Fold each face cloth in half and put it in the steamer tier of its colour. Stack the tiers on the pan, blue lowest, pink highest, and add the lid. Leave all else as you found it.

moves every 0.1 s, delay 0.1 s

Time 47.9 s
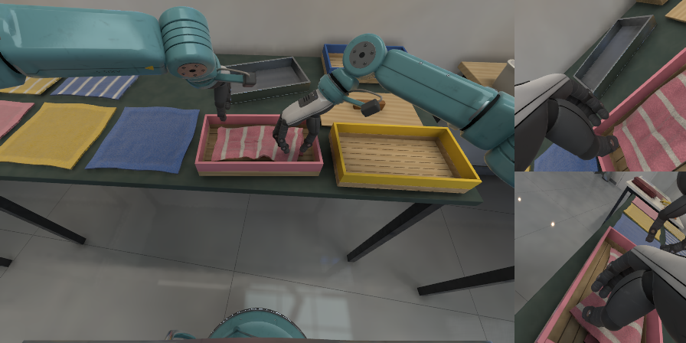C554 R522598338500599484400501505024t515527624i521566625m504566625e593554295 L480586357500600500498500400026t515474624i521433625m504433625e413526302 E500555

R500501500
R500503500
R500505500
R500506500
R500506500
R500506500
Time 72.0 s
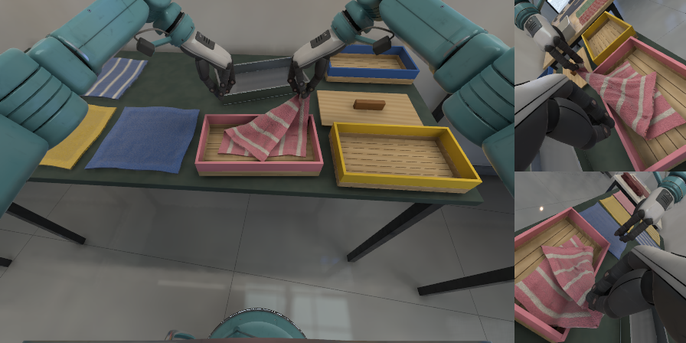C554 R529582369500600500400500505000t513542624i521546624m502554626e573540304 L477583370500600500400500498000t513456622i523450626m503449626e430542306 E500555

L503500496t500501501i501498501m500499500
L507500490t500509501i500491501m499492501
L511501484t500516501i501485501m500487500e481506496
L514503480t500517501i500484501m500487500
L516504477t501511501i500492499m501490500
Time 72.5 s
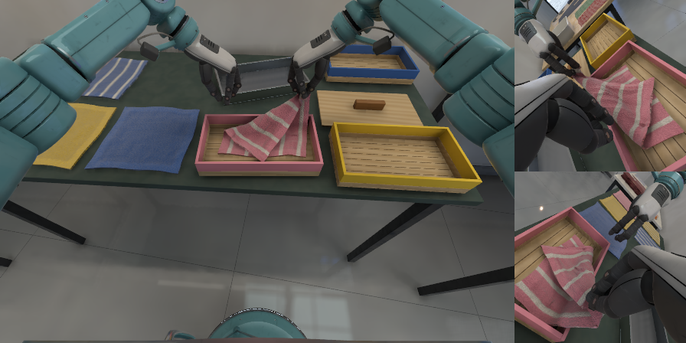C554 R529582369500600500400500505000t513542624i521546624m502554626e573540304 L481583364500600500400500498015t513469623i523439627m503439626e423544305 E500555

L517506476i499493499m501495500
L518508477500500500500i499497499
L519508478t501500500
L521510478
L522512479499500500500t501499501i499501500
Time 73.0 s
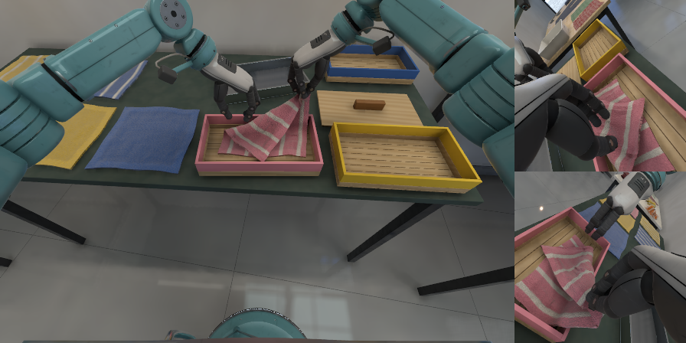C554 R529582369500600500400500505000t513542624i521546624m502554626e573540304 L491587351499600500400499498025t514474624i522433626m504434626e418549303 E500555

L523515481498500500500
L524518483497500499500e508508501
L521521486497500499500
L516523488497501500500
L510524493
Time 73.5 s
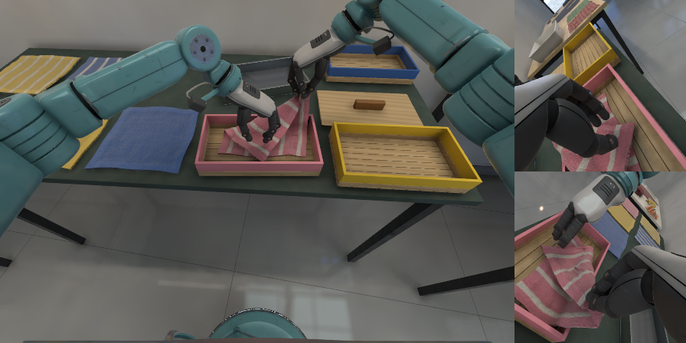C554 R529582369500600500400500505000t513542624i521546624m502554626e573540304 L501597342499600496400499498024t515473625i521434626m504434626e422554303 E500555

L505524496499500500500
L502522498
L500520500
L500515500
hold
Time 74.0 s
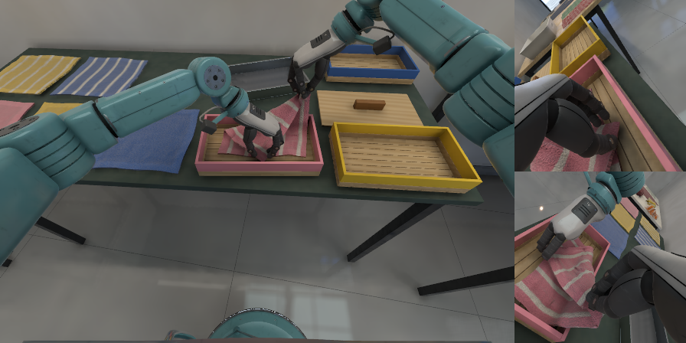C554 R529582369500600500400500505000t513542624i521546624m502554626e573540304 L503608341499600495400499498024t515473625i521434626m504434626e424560302 E500555

hold
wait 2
L500501500
L500502500
L500503500
L500503500
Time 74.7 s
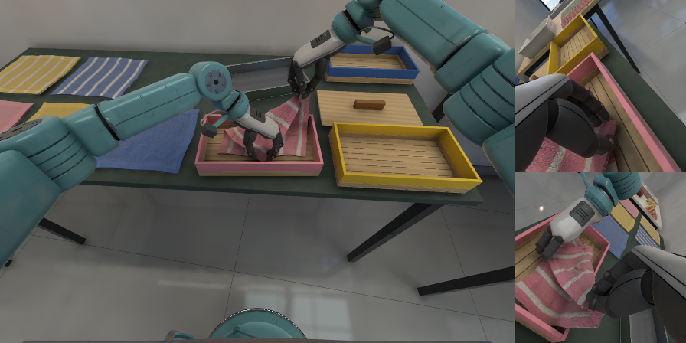C554 R529582369500600500400500505000t513542624i521546624m502554626e573540304 L503609341499600495400499498024t515473625i521434626m504434626e424561302 E500555

L500504500
L500504500
Lm501500500
L499503500
Lm500499500
hold
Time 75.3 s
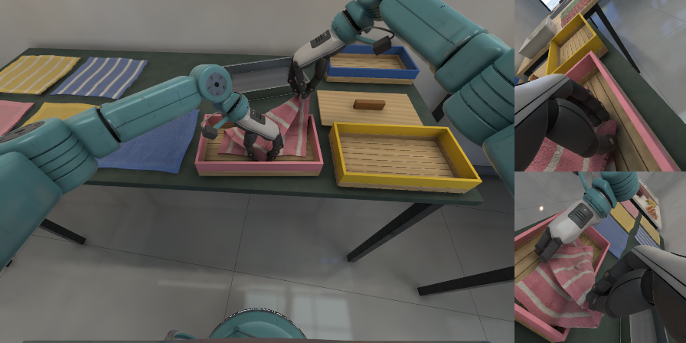C554 R529582369500600500400500505000t513542624i521546624m502554626e573540304 L503610341500600495400500498024t515473625i521434626m504434625e424561302 E500555

L499503499
hold
L499504500m500499501
hold
Lm500498501
L499503500
Lt501498499i500502499
Lt501493500i500507500m500503501
Li500506500
L499504500i500505500m500504501
Lt500494500i500507500m500504501
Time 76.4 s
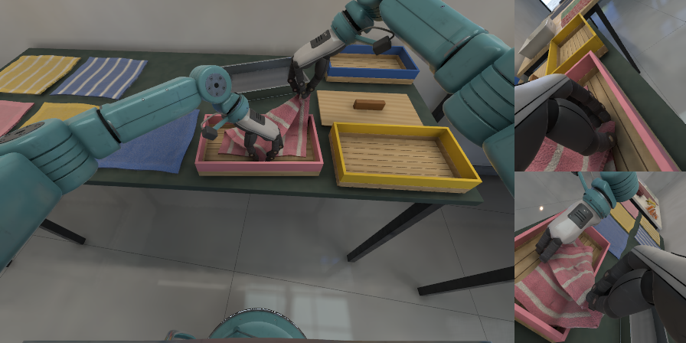C554 R529582369500600500400500505000t513542624i521546624m502554626e573540304 L503610341500600495400500498015t516467625i521439626m504436625e424562301 E500555

Lt499494500m500504501
Lt499494499i500506499m500504500
Lt500494499i500507499m500505500
Lt500494499i500507499
Lm500504501
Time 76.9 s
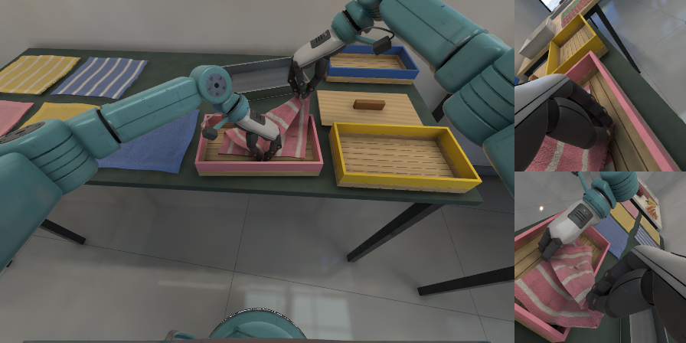C554 R529582369500600500400500505000t513542624i521546624m502554626e573540304 L503610341500600495400500498003t515462625i522446626m504442625e424562301 E500555

Lt500497499m500499500
Lt501485495i498510496m500503499
Lt502473489i497517492m500507497
Lt504466484i497522489m500510496
hold
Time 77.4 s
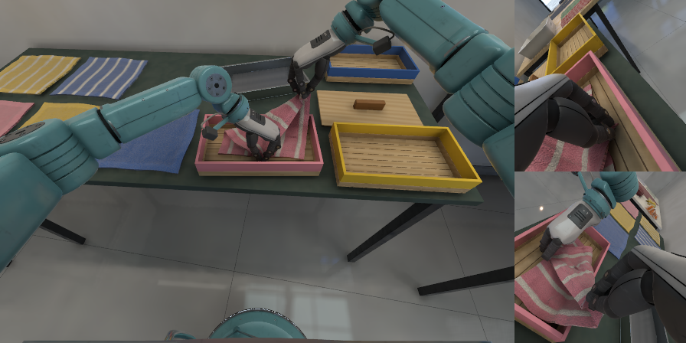C554 R529582369500600500400500505000t513542624i521546624m502554626e573540304 L503610341500600495400500498000t517462625i525448626m504444624e424562301 E500555

L499504500i494521490
L499504500m501507497
Li497523489
hold
L499504500
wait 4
L499505499
hold
L499504499
hold
hold
L499498500
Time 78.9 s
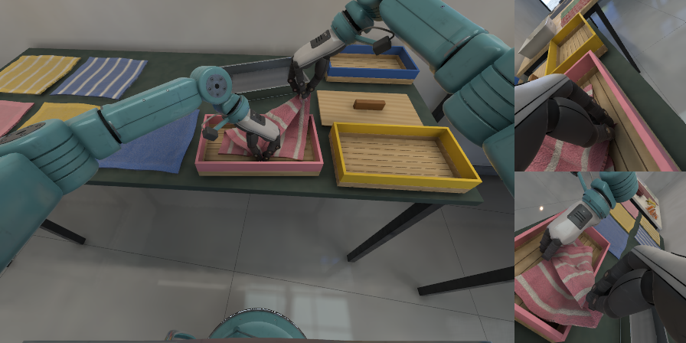C554 R529582369500600500400500505000t513542624i521546624m502554626e573540304 L503611341500600495400500498000t516461625i522448626m504447623e424562301 E500555

L497495500
L496492501
L497488501
L498485501
L498485501
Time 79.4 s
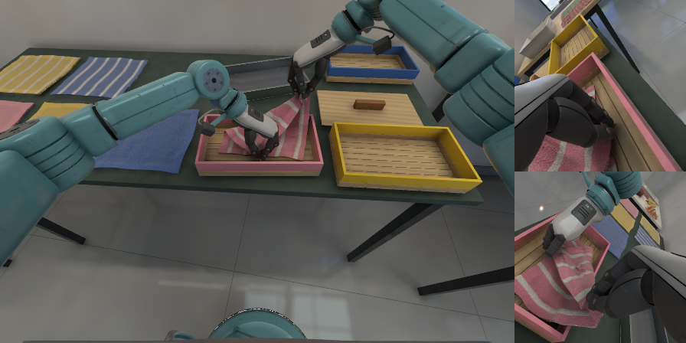C554 R529582369500600500400500505000t513542624i521546624m502554626e573540304 L502607342499600495400499498000t516461625i522448626m504446624e423559302 E500555

L497488501
L498490501
L499494501
hold
hold
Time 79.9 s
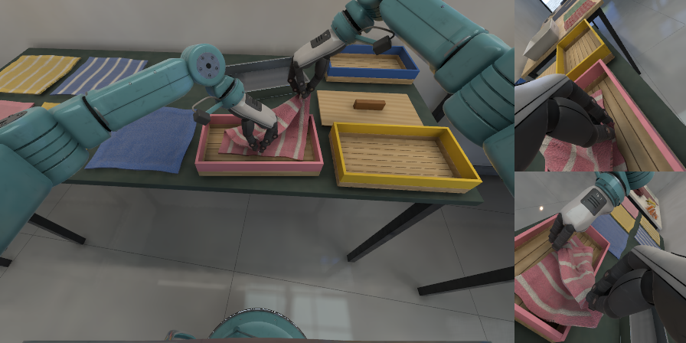C554 R529582369500600500400500505000t513542624i521546624m502554626e573540304 L501601342499600495400499498000t516461625i522448626m504446624e422557302 E500555

L496495503
L491489507501500500500
L486485510502500500500
L484483512502500500500
L482482515502500500500
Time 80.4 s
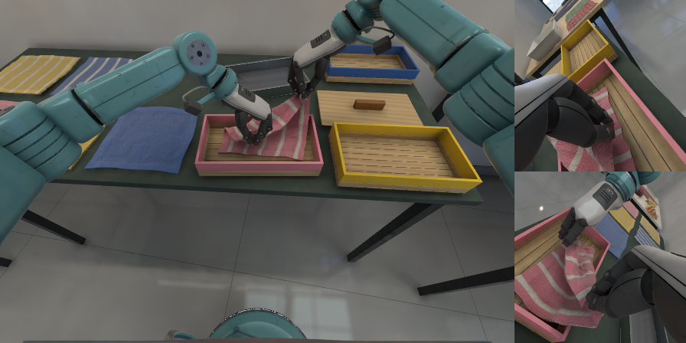C554 R529582369500600500400500505000t513542624i521546624m502554626e573540304 L497597345500600497400499498000t516461625i522448626m504446624e420556302 E500555

L482483517502500500500
L481484519502500500500
L481484521
L482486522
L483487523
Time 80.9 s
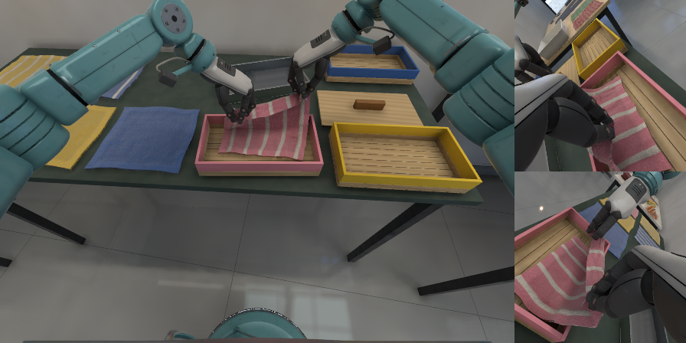C554 R529582369500600500400500505000t513542624i521546624m502554626e573540304 L486587357500600499400500498000t516461625i522448626m504446624e420549304 E500555

L484489523
L485491523
L488494519
L490495516
R501500500 L494497510
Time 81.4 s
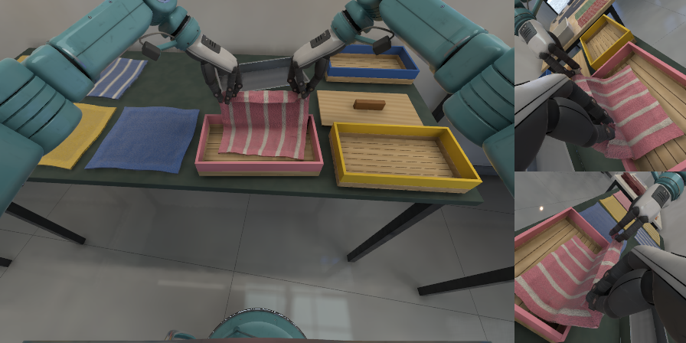C554 R529582369500600500400500505000t513542624i521546624m502554626e573540304 L479583367500600499400500499000t515461625i522448626m504446624e429543306 E500555

hold
hold
L499500500
hold
hold
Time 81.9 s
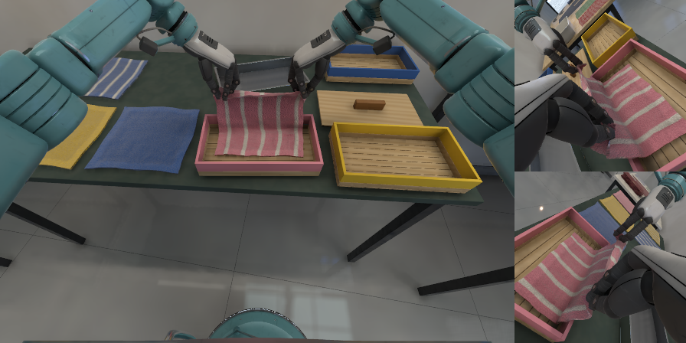C554 R529582369500600500400500505000t513542624i521546624m502554626e573540304 L478582368500600500400500498000t515461625i522448626m504446624e430542306 E500555

hold
R500504499500500498500 L500504500500500502500
R499508498500500496500 L500507499500500504500
R499511497500500495500 L500510498500500505500
R499512495500500494500 L500512496501500506500
R499514493500500493500 L500514494501500507500
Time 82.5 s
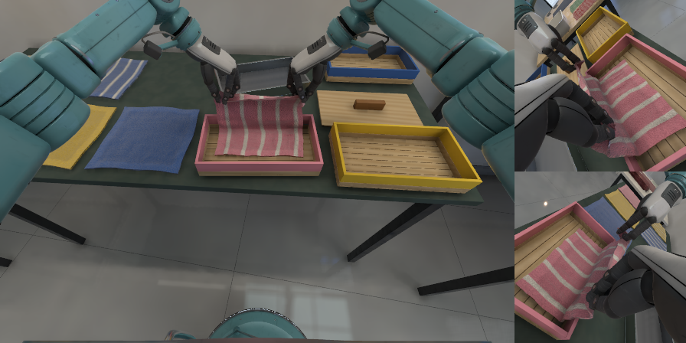C554 R529586368506600500400506505000t512546623i521545624m503551625e573541304 L478586368494600500400494498000t515461625i522448626m504446624e430543306 E500555

R498515492500500493500t507524488 L500514493500499507500e494502499
R497515490500500494500 L500514491500500506500
R498516488500500495500t506520491i498488494m502492496 L499515490500500505500
R498516485i498489494 L498517486
R499517482 L498517483500500501500
